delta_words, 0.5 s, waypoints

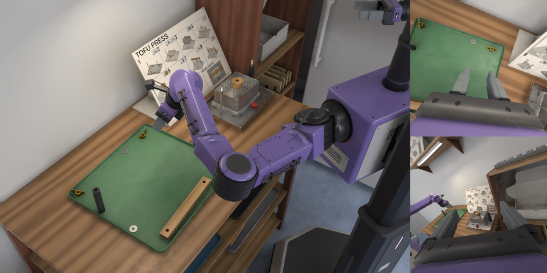R 530 677 1308, -99 7 15, 16 18 97, 94. L -138 884 967, -42 89 21, 44 0 90, 40. Base. Camera 1055, 0 70 71, 100 0 0

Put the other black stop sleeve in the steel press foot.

R right 0 L left 136 down 22 near 165 ccw 14 B500500500
